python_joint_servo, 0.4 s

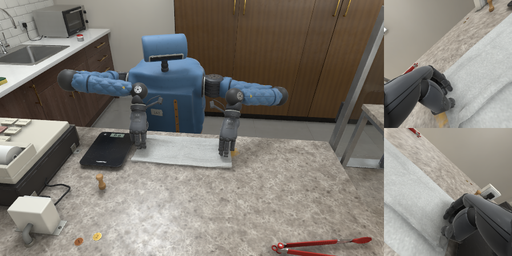R joints 129 24 -97 122 72 -83 95, 507 -30 916, 2 0 -100, 100 9 2, 15, tips 17 32 123, 25 63 125, 6 63 124, -13 41 66. L joints 104 76 -71 130 73 -78 49, 519 311 917, 3 0 -100, -99 10 -3, 16, tips 17 -32 123, 25 -64 125, 6 -64 125, -13 -40 66. Torso joints 181. Camera 1308 267 1552, -82 -9 -56, -11 99 0
right.servo_j([2.249, 0.413, -1.692, 2.121, 1.262, -1.452, 1.663])
right.gripper.move(0.015)
right.move_thumb(0.017, 0.032, 0.123)
right.move_index(0.025, 0.063, 0.125)
right.move_middle(0.006, 0.063, 0.124)
right.move_ring(-0.013, 0.041, 0.066)
left.servo_j([1.810, 1.327, -1.235, 2.263, 1.268, -1.364, 0.850])
left.gripper.move(0.016)
left.move_thumb(0.017, -0.032, 0.123)
left.move_index(0.025, -0.064, 0.125)
left.move_middle(0.006, -0.064, 0.125)
left.move_ring(-0.013, -0.040, 0.066)
torso.move(0.181)

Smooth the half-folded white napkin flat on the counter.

right.servo_j([2.249, 0.414, -1.691, 2.139, 1.269, -1.460, 1.675])
right.gripper.move(0.035)
right.move_thumb(0.017, 0.019, 0.124)
right.move_index(0.026, 0.072, 0.124)
right.move_middle(0.006, 0.071, 0.125)
left.servo_j([1.807, 1.340, -1.234, 2.282, 1.277, -1.371, 0.855])
left.gripper.move(0.035)
left.move_thumb(0.017, -0.019, 0.124)
left.move_index(0.026, -0.071, 0.124)
left.move_middle(0.006, -0.071, 0.124)
left.move_ring(-0.013, -0.040, 0.067)
